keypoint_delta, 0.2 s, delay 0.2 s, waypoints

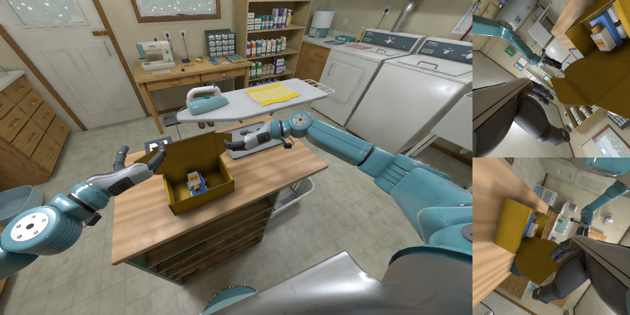R -3 370 454, -69 37 62, -67 0 -74, 70, tips 15 4 124, 21 89 125, 4 89 125. L -246 281 305, -18 -5 98, -98 -2 -18, 70, tips 15 -5 125, 21 -90 126, 4 -89 125. Base. Head -20 46. Camera 556, 0 72 69, 100 0 0

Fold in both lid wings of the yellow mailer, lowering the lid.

R501500500497500496503500503t500500500i500500500m500500500 L427538520520595499532593481t500500500i500500500m500499500 B500499500 E501500
